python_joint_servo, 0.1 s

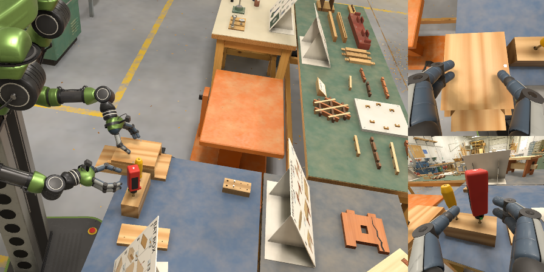R joints 2 -51 118 104 -46 -21, 332 -142 952, 99 5 -15, 5 -100 -1, 60, tips 0 -39 145, 12 38 147, -12 38 147. L joints -4 -32 130 45 -76 58, 372 113 906, 60 -12 -79, -30 -95 -8, 78, tips 0 49 145, 12 -46 147, -12 -47 147. Torso joints 677. Base. Camera 462 -1263 2108, 12 76 -64, 99 -8 9
right.servo_j([0.034, -0.887, 2.054, 1.821, -0.811, -0.361])
right.gripper.move(0.060)
right.move_thumb(0.000, -0.039, 0.145)
right.move_index(0.012, 0.038, 0.147)
right.move_middle(-0.012, 0.038, 0.147)
left.servo_j([-0.071, -0.561, 2.261, 0.780, -1.335, 1.019])
left.gripper.move(0.078)
left.move_thumb(0.000, 0.049, 0.145)
left.move_index(0.012, -0.046, 0.147)
left.move_middle(-0.012, -0.047, 0.147)
torso.move(0.677)
base.move(0.000, 0.000, 0.000)

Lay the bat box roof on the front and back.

right.servo_j([-0.021, -0.895, 2.058, 1.861, -0.763, -0.390])
right.gripper.move(0.059)
right.move_index(0.012, 0.039, 0.147)
left.servo_j([-0.058, -0.571, 2.267, 0.787, -1.338, 1.005])
left.move_index(0.012, -0.047, 0.147)
base.move(-0.019, 0.017, -0.030)
